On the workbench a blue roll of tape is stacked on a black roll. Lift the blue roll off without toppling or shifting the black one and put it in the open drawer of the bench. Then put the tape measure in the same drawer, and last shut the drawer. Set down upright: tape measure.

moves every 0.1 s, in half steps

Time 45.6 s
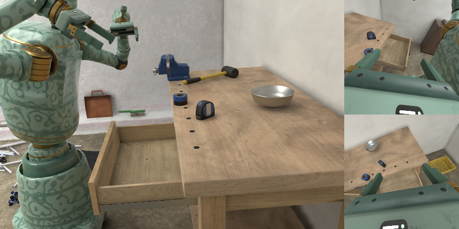C522 R455529463581559495492503400110e357529430 L445543591516541410401503484110e421582676

L500500500500500500482
L509508494502498502500
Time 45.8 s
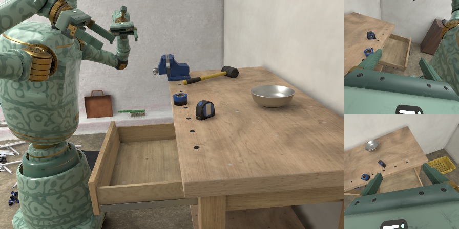C522 R455529463581559495492503400110e357529430 L445544591516541410401503484092e421582676

R498498500 L524520487507496503500
L542532476513492505500
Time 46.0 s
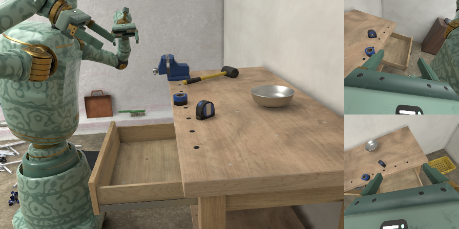C522 R455528463581559495492503400110e357529430 L449547589517544412402502482092e422581675

L561546468518490506500
L572556464520488508500
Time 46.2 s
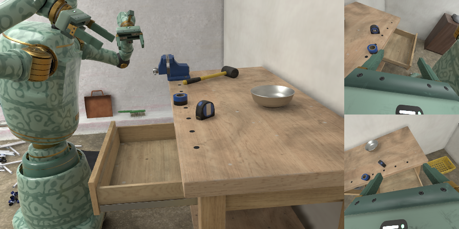C522 R455528463581559495492503400110e357529430 L456552585519551416402500479092e425579674

R500500500 L579562460523486509500
L581564457525484509500e542482460
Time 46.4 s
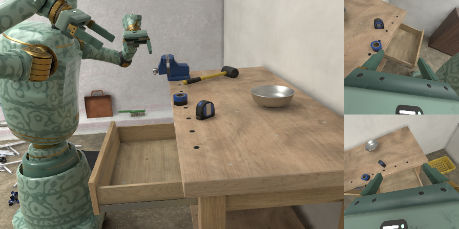C522 R455528463581559495492502400110e357529430 L465559581521558421403499474092e429577671

L581564457526484508500e545482453
L581564457526484508500
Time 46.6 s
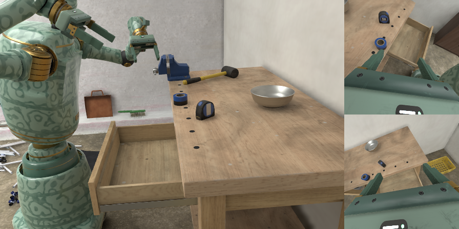C522 R455529463581559495492502400110e357529430 L473566577522566429405498469092e434575666

L581564459524484507500
L581564459524484507500
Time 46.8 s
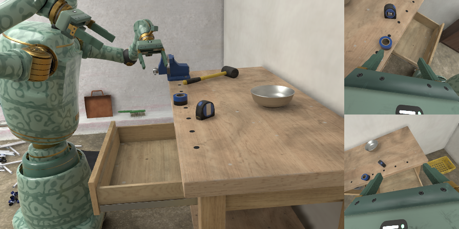C522 R455529463581559495492502400110e357529430 L482573572524573436407498463092e438573660

L581564459525484509500
L575558461524486507500
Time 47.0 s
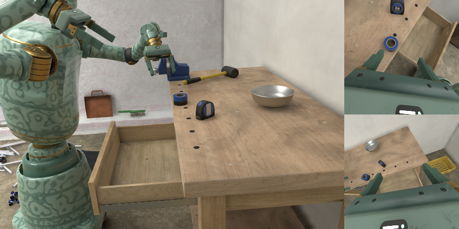C522 R455529463581559495492502400110e357529430 L491581568524579444409498459092e442570654

L568552464522486505500
L554540474515488505500
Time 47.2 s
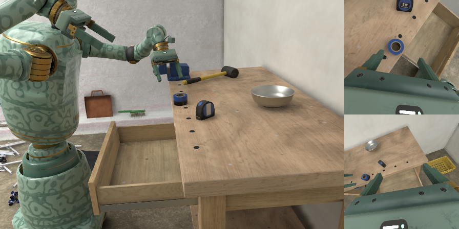C522 R455529463581559495492502400110e357529430 L497586565524584451411499455092e446568647

L537528482511492504500
L520516489507496503500
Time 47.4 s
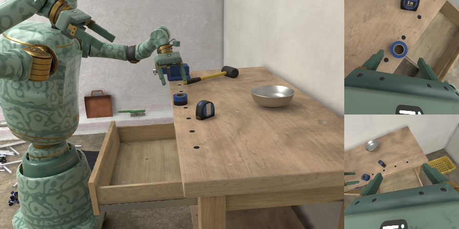C522 R455529463581559495492503400110e357529430 L501589563524586455412500453092e448566642

hold
hold
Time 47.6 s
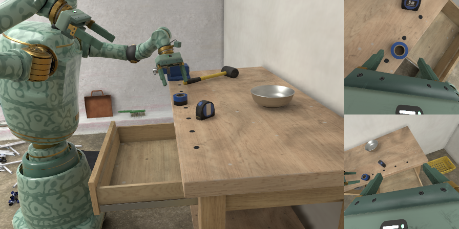C522 R455529463581559495492503400110e357529430 L501589563524586455412500452092e448566641

hold
hold
L505512495
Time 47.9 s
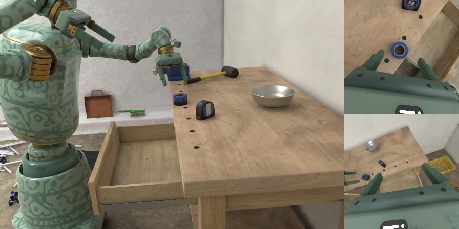C522 R455529463581559495492503400110e357529430 L501589563524586455412500452092e448566641

L508526490
L513538485
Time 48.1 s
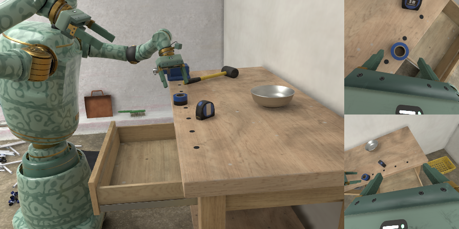C522 R455529463581559495492503400110e357529430 L502592562524586455412500452092e448567640

L515544482e497530476
L514546480
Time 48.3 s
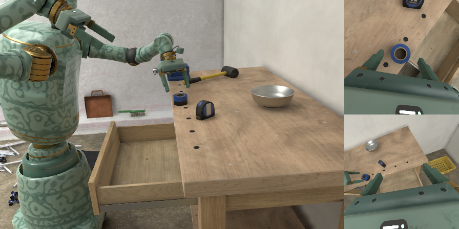C522 R455529463581559495492503400110e357529430 L504597560524586455412500452092e448570637

L513540483
L510530488
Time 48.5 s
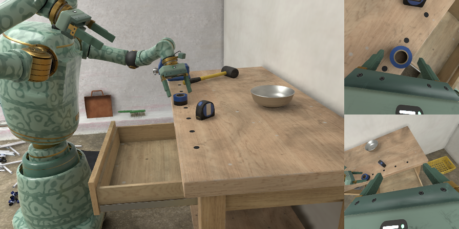C522 R455529463581559495492503400110e357529430 L506601558524586455412500452092e447572635

L505518493
L502508498
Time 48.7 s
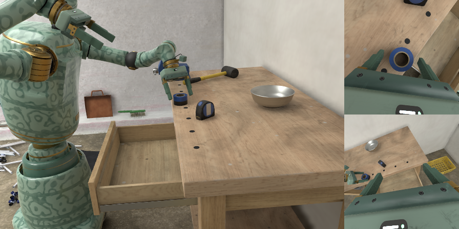C522 R455529463581559495492503400110e357529430 L506604557524586455412500452092e447573634

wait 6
L498498500
hold
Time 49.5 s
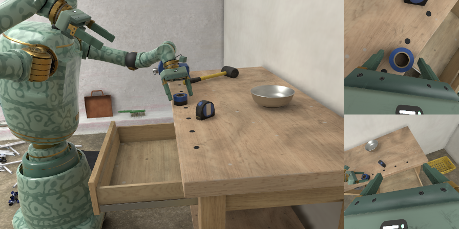C522 R455529463581559495492503400110e357529430 L506604557524586455412500452092e447574634

hold
L500498500500500500460
